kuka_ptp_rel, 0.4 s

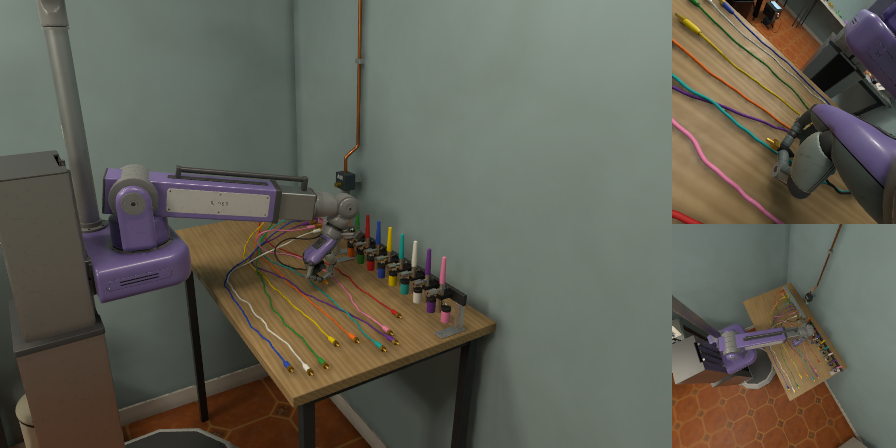R joints 14 80 80 -7 -110 168, 497 -149 27, 11 -1 -99, -99 4 -11, 0, tips 18 37 105, 19 56 104, 7 32 75, -8 28 68, -16 30 59. Torso joints 693. Base. Camera -190 -1332 742, 49 79 -36, 85 -53 0

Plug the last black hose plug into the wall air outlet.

PTP_REL {A1 -6.48, A2 10.19, A3 -36.6, A4 -5.54, A5 -0.80, A6 -10.99}
SET_middle({middle_x 0.0, middle_y 0.0, middle_z -1.3})
SET_ring({ring_x 0.1, ring_y 0.0, ring_z -0.9})
SET_little({little_x -0.7, little_y 1.0, little_z -1.5})
